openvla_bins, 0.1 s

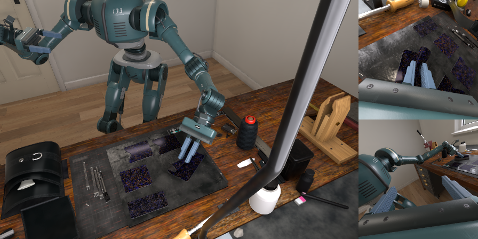R -515 -313 993, 99 12 9, -3 72 -70, 110. L 18 123 791, -44 90 -2, -85 -41 34, 15. Camera 649, -2 -76 -64

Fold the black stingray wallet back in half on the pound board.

128 128 128 128 128 128 255 130 129 127 125 131 123 33
